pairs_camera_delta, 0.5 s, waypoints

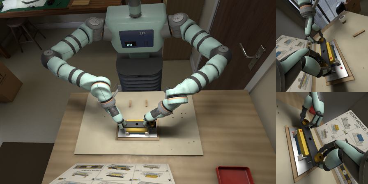R -81 146 779, 7 59 81, 49 68 -54, 16, tips 7 25 104, 22 55 105, 4 52 104. L 63 140 770, 6 58 81, 94 -30 15, 14, tips 21 -27 104, 19 -53 105, 3 -54 104. Base. Camera 1683, -7 -59 -81

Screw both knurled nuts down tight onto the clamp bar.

R: position x=+1 y=-1 z=+0 rotation rx=+0.2 ry=+0.0 rz=+0.1 grip=-14 thumb thumb_x=+15 thumb_y=+22 thumb_z=-9 index index_x=-5 index_y=-14 index_z=-5 middle middle_x=+0 middle_y=-8 middle_z=-4 | L: position x=+2 y=+0 z=-1 rotation rx=-0.1 ry=+0.2 rz=+0.1 grip=-14 thumb thumb_x=-12 thumb_y=-25 thumb_z=-12 index index_x=+0 index_y=+12 index_z=-5 middle middle_x=+2 middle_y=+12 middle_z=-6 | base forward=+0 left=+0 turn_left=+0.1
